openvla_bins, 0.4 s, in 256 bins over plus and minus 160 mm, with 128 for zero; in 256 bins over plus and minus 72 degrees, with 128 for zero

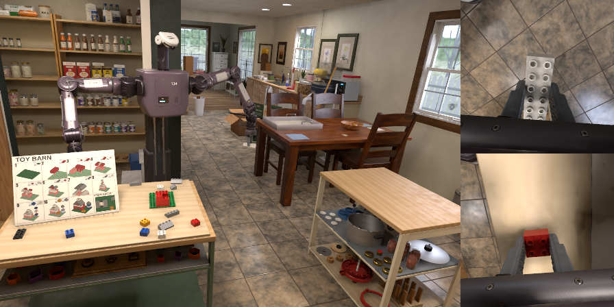R -798 179 1617, -6 94 33, 30 33 -89, 31. L 148 -73 2359, -5 94 33, 39 -28 87, 30. Base. Camera 789, 5 -94 -33

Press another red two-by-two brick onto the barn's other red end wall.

179 97 151 128 130 129 1 128 128 128 128 128 128 0 128 128 128
